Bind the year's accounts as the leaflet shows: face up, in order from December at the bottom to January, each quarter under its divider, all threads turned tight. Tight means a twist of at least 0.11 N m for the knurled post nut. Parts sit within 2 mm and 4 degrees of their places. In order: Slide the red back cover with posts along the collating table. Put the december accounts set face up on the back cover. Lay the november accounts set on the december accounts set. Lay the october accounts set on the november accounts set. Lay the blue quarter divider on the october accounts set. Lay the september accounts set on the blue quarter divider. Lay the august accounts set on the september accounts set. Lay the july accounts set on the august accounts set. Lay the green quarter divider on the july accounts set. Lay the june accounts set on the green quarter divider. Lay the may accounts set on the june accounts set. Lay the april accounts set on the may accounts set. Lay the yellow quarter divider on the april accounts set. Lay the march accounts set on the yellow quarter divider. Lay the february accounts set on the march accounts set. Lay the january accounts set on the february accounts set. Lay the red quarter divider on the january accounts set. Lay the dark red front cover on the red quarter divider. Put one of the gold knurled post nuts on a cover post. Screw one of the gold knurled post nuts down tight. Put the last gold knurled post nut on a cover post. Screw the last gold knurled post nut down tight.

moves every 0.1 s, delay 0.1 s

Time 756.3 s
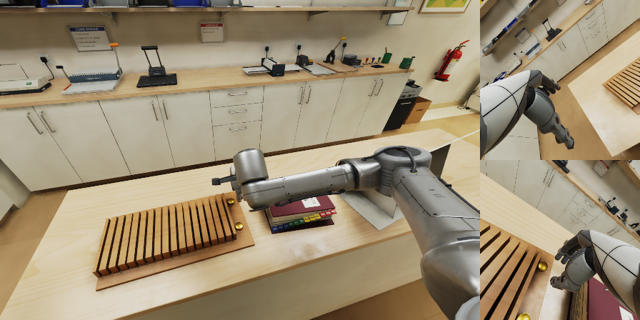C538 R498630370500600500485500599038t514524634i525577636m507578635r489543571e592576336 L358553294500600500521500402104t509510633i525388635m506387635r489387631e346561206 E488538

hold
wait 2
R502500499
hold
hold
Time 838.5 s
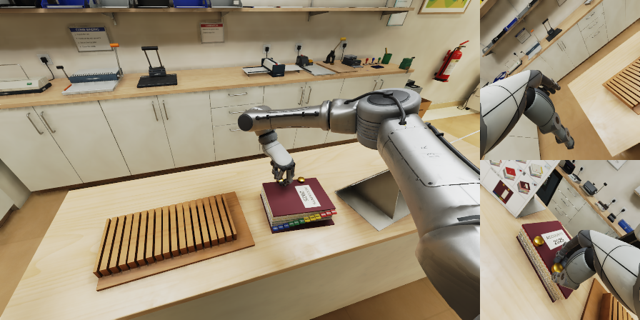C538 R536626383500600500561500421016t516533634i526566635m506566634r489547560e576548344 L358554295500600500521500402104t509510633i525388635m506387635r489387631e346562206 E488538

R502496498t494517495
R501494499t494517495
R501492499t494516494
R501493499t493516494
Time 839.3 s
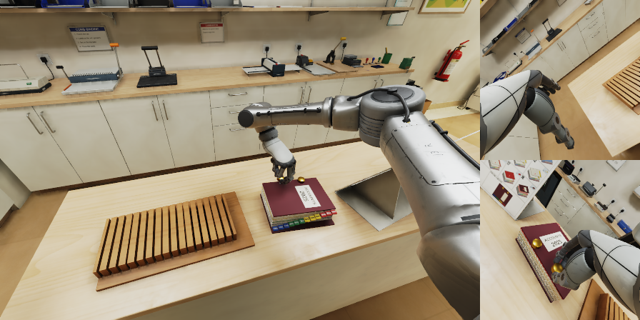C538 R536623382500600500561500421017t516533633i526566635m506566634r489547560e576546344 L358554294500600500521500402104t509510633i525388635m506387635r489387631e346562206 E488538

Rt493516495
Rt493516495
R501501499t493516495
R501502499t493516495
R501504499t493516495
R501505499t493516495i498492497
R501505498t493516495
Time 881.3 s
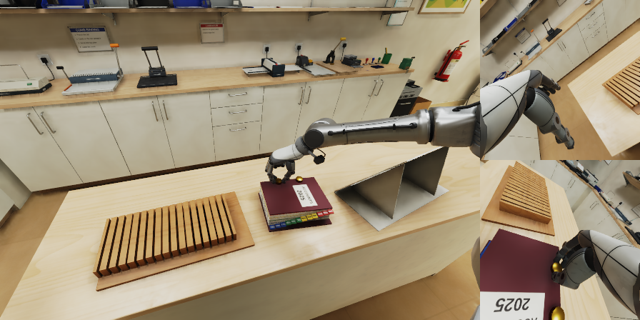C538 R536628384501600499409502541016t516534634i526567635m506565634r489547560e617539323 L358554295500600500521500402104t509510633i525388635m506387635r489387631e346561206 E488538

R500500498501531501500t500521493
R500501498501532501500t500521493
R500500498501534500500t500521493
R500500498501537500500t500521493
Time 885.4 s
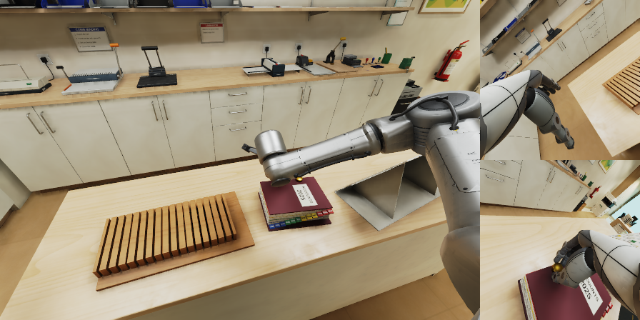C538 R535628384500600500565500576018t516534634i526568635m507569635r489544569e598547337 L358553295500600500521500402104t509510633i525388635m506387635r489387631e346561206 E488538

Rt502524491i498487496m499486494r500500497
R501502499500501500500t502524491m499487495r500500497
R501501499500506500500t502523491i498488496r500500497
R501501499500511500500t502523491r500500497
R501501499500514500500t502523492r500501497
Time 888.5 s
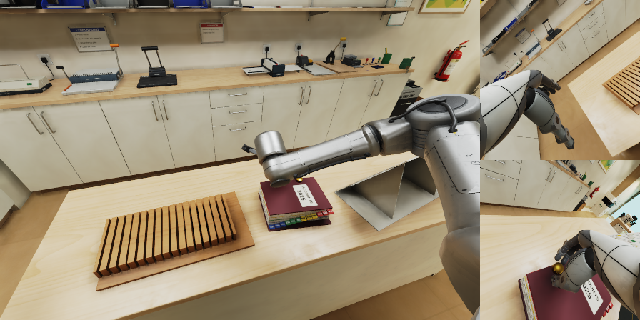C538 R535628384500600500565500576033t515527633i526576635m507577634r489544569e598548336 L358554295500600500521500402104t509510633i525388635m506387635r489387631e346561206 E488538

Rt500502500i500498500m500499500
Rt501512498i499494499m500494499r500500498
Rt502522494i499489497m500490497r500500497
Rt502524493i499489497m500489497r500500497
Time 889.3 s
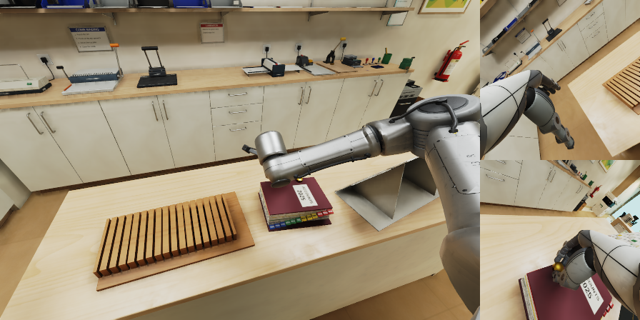C538 R535628383500600499565501576017t516536632i525569634m506570633r489544565e598548336 L358554295500600500521500402104t509510633i525388635m506387635r489387631e346561206 E488538

R502500500500511499500t501520493m500491497r500501497
R501500500500514500500t501520493i499489497r500501497
R501501500500515500500t501520493i498489497m500490497e487501506
R502501500500515500500t501521493r499501498
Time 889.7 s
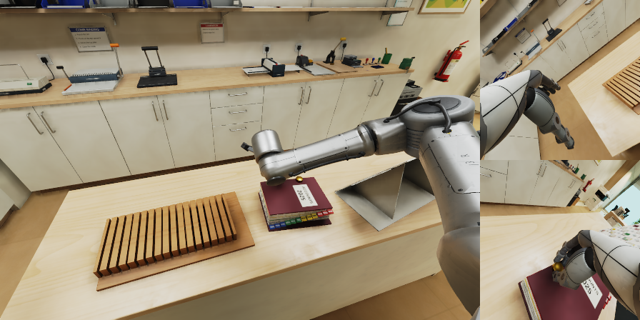C538 R535628383500600500578500563016t516536633i526568635m506569634r489545561e594549338 L358554295500600500521500402104t509510633i525388635m506387635r489387631e346561206 E488538

R502500500500515500500t501521493
R502501499500515500500t501521493r500501499
R502501499500515499500t501521492
R502501498500515499500t502521492i498491497
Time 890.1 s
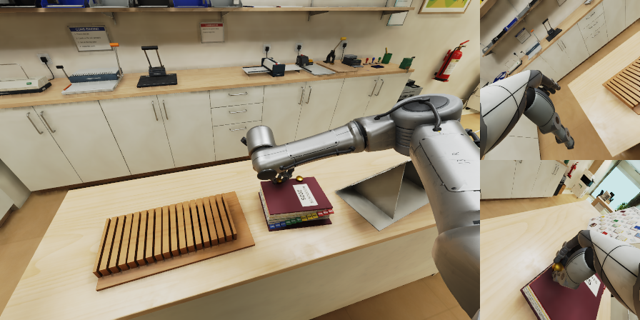C538 R535628384499600500588501548016t516536633i526567635m507570634r489546560e591549340 L358553295500600500521500402104t509510633i525388635m506387635r489387631e346561206 E488538

R502501498500515500500t502521492
R502501498500515500500t502521492
R503501498500514500500t502522492i497490497m499487495
Rt502522492
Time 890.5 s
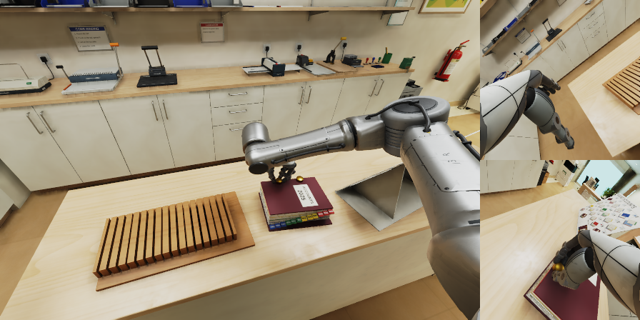C538 R535628384500600500595500530015t516536633i526565634m507571635r489546560e587551341 L358553294500600500521500402104t509510633i525388635m506387635r489387631e346561205 E488538

R502501496499504500500t502522492
Rt502522492
Rt502521492
R502501497500500500500t502521492
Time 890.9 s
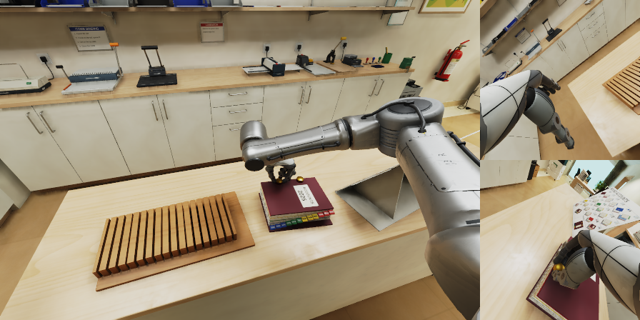C538 R535628384500600500597500525014t516537633i526564634m506571635r489546560e586551341 L358553294500600500521500402104t509510633i525388635m506387635r489387631e346561205 E488538

Rt501515495i499495498m500490497
R503500497t500504499i500498499m500497499
R503500497500499500500t500499500i500501500m500501500
R503499496500491500500
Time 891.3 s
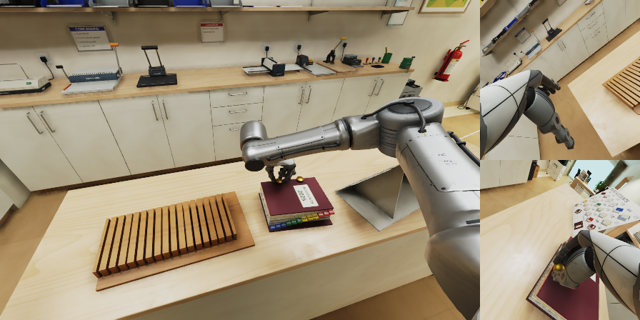C538 R535627384500600500597500526016t516536633i526565634m506571635r489546560e587551341 L358553294500600500521500402104t509510633i525388635m506387635r489387631e346561205 E488538

R503499495500482500500i499501500m500501500e511494496
R503499496499471500500t500500499i500501500m500501500e518492493
R503500497499464500500t500498500i500503500m500503500e524493490
R502500498500467500500t499494500i499507500m500504500r500498504
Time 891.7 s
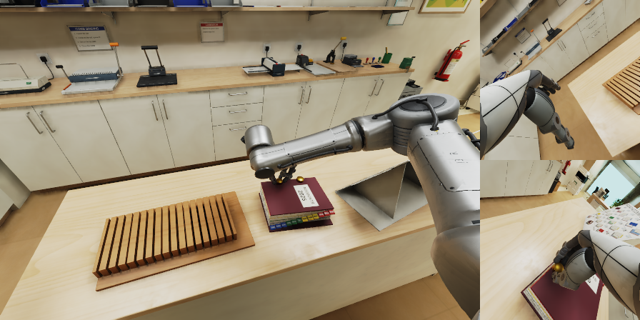C538 R535627383500600499580500559021t516533633i526568635m506573635r489546560e594548338 L358553294500600500521500402104t509510633i525388635m506387635r489387631e346561206 E488538

R501501498501476501500t499492501i499508500m500505500r500497507
R501501499500487501500t499492501r500497507
Rt499493502i500502501m501501501r500499506
R501501499500499500500t499495501r500500505
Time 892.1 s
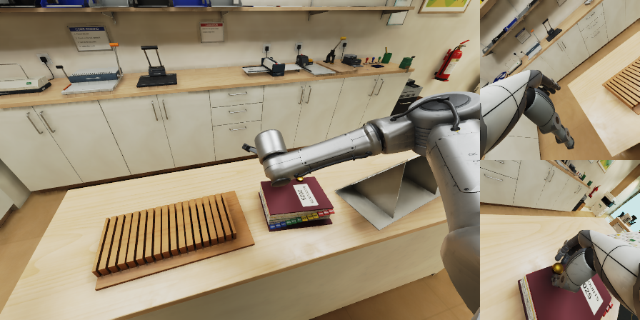C538 R535627383500600499565500576033t515528633i525576635m506577635r489543568e598547336 L358552295500600500522500402104t509510633i525388635m506387635r489387631e346560206 E488538

Rt500500501
Rt501508499i500496499m500497499r500501500
Rt501517496i499492498m500492498r500500497
Rt502525492i499488497m499488496r500500497
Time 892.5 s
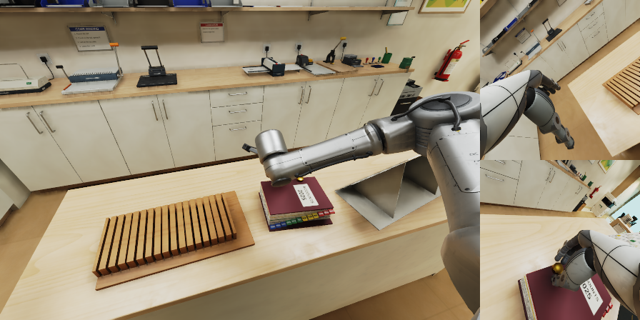C538 R535627383500600500565500576023t516534633i525571635m507573634r489544570e599547336 L358553295500600500521500402104t509510633i525388635m506387635r489387631e346560206 E488538

Rt502521493i499490497m499490497r500500497
R502500500501501500500t501520494r500500497
R502500500501506500500t501520494i499492498r500500497
R502501500500512500500t501520493i499491498m500492498r500501497
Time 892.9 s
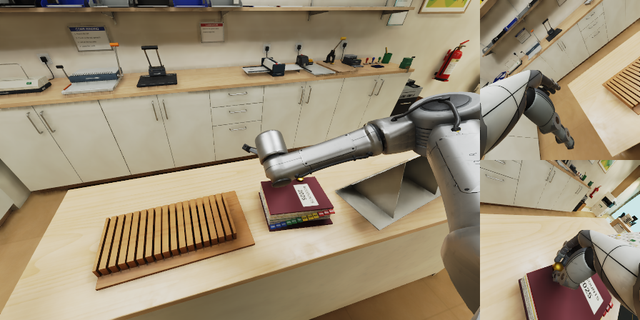C538 R535627383500600500569500572017t516536633i525569634m506571634r489544565e598547336 L358552295500600500521500402104t509510633i525388635m506387635r489387631e346560206 E488538

R501501501500514500500t501520492m500491497r500501497
R501501501500515500500t501520492r500501497e487501506
R502501500500515500500t501520493r500501497
R502500500500514499500t501520493
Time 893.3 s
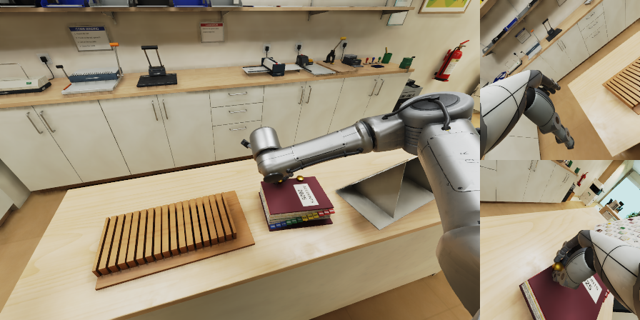C538 R535626383499600500581501559016t516537633i526568635m506570634r489545562e594547338 L358552295500600500521500402104t509510633i525388635m506387635r489387631e346559206 E488538

R502500500500515499500t501520493r500501499
R502500500500515500500t501520493r500501499
R502501499500515500500t501520493
R502501499500515499500t501520493
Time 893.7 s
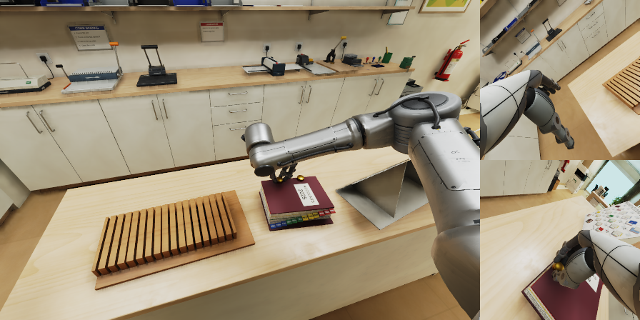C538 R535626383499600500591501542016t516537633i527568634m506571634r489546560e590548340 L358552294500600500521500402104t509510633i525388635m506387635r489387631e346559206 E488538

R502501499500515499500t501520493
R503501498500514500500t501521492i497491497m500488496
R503501497500509500500t501521493
Rt501520493m500487496
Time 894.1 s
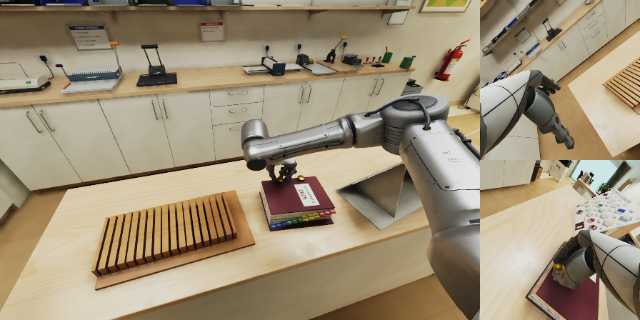C538 R535626383500600500597500526015t517538633i526566634m507572634r489546560e588549340 L359552294500600500521500402104t509510633i525388635m506387635r489387631e346560206 E488538

Rt501520493
Rt501520492
Rt501515495i499495499m500491497
Rt500504499i500499500m500497499
Rt500499500i500501500m500501500
hold
Rt500499500i499501500m500501500
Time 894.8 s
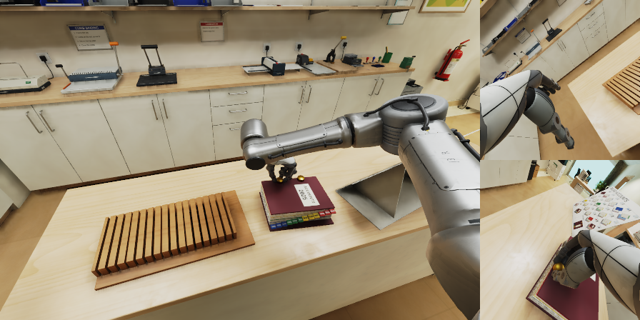C538 R535626383500600500597500525018t516536633i527567634m507573635r489546560e587549341 L358552294500600500521500402104t509510633i525388635m506387635r489387631e346560206 E488538

Ri499501500m500501500
Rt499497500i499504500m500503500
Rt498489500i499509500m500508500r500499504
R502501498t498486501i499511501m500509501r500497507
Rt498486501i500510501m500508501r500497507
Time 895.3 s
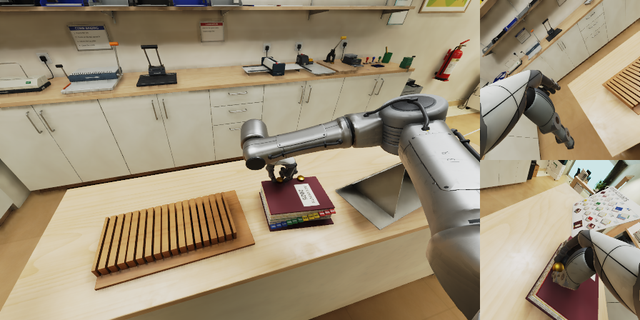C538 R535626383500600500597500525029t515531633i525573634m507578634r489545562e587550341 L358552294500600500521500402104t509510633i525388635m506387635r489387631e346560206 E488538

R501500499t498489501i500508501m500505501r500499506
R501495499m500504501r500500504e496493501
R501488500t500501501i500500501m500498501r500500503e498486500
R501478500t501505500i500496500m500495500e498477499
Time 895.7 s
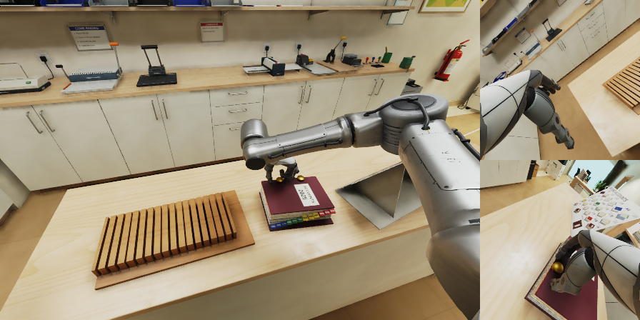C538 R535624383500600500597500525048t513519634i525582636m507584636r489543570e587546341 L358551294500600500521500402104t509510633i525388635m506387635r489387631e346559206 E488538

R501470499m500494500e496467498
R501460497t501507499i500497499m500497499e494453495
R502452495t501513498i500494499m500495498r500500497e494449492
R503449492t500501500i500499500m500498500r500501500e497449488
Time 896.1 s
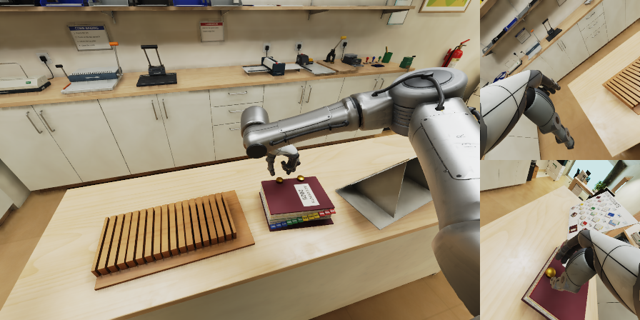C538 R535611382500600500597500525035t515526634i525577635m507578635r489543571e586529338 L358552294500600500522500402104t509510633i525388635m506387635r489387631e346560206 E488538

R505449489t499495501i500502501m500501501r500500501e498451485
R505455486e499457484
R505463486e499465485
R504474490e497474489
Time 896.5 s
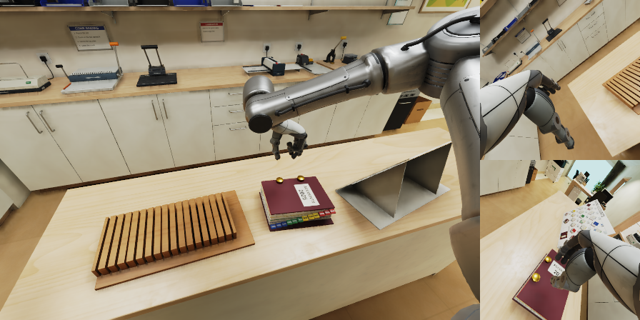C538 R537590377499600501597500525037t514524634i525578636m507578635r489543571e586511332 L358552294500600500521500402104t509510633i525388635m506387635r489387631e346560206 E488538

R504484493e497483493
R502493497e497493497
R502498499
hold
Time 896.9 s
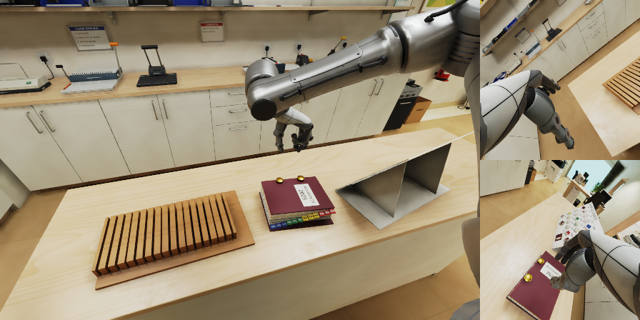C538 R537586376500600500597500525038t514524634i525578636m507578635r489543571e586506329 L358551295500600500521500402104t509510633i525388635m506387635r489387631e346559206 E488538

hold
hold
hold
hold
